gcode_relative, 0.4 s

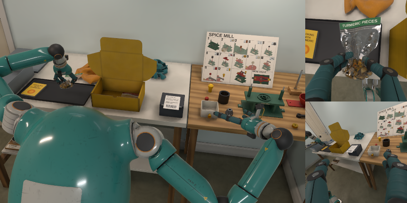R 282 -541 1026, 80 55 -26, 49 -83 -27, 126, tips 0 -75 146, 12 74 147, -12 74 147. L 564 264 910, 37 6 -93, 2 -100 -6, 24, tips 0 22 145, 12 -14 146, -12 -24 146. Base. Camera -647 -346 1702, 81 11 -57, 15 -99 3

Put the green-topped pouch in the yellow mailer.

T2 G91 G1 X-13.3 Y-80.4 Z32.2 A-0.2 B2.4 C0.3 S8.7
T2 M100 (thumb) 0.0 -1.6 0.1
T2 M100 (index) 0.0 1.0 0.0
